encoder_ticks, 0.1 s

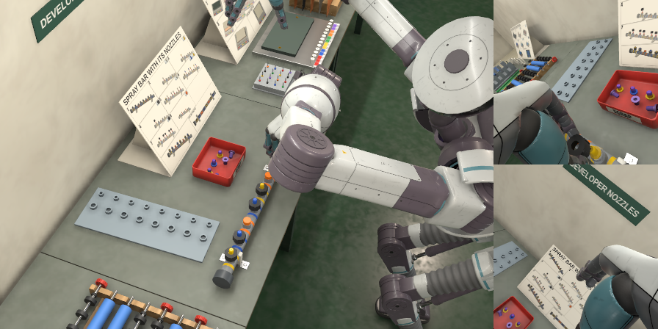R joints 147 47 -62 105 83 -108 54, 681 -194 501, 0 0 -100, 100 0 0, 119, tips 21 -14 152, 30 130 154, 6 130 155. L joints 149 13 -104 121 84 -103 147, 585 -71 139, 1 -1 -100, -72 -69 0, 14, tips 21 -34 153, 23 -82 155, 9 -55 79. Torso joints 269. Base. Camera 605 1161 1398, 4 -68 -73, -99 -10 4
3722,2579,1339,3242,2989,822,2667,119,21,-14,152,30,130,154,6,130,155,3743,2197,866,3422,3009,875,3723,14,21,-34,153,23,-82,155,9,-55,79,269,0,0,2048

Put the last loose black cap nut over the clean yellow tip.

3723,2579,1339,3242,2989,822,2667,119,21,-14,152,30,130,154,6,130,155,3731,2187,858,3409,2995,880,3723,0,23,-48,149,25,-68,152,9,-55,79,268,0,0,2048
